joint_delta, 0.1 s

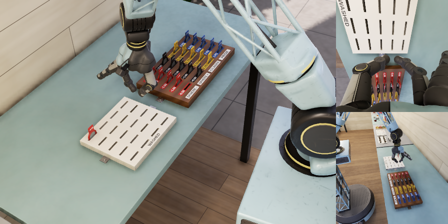R joints -10 35 -34 118 39 31 -43, 626 -180 97, 10 -2 -99, 98 -14 10, 10, tips 0 -18 176, 30 125 157, 0 16 178, -30 124 157. Torso joints 542. Camera 69 738 996, 32 -65 -69, -91 -41 -4

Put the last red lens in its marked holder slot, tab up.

R446506495490498505554501t500500500i500500500m500500500r500500500 T499
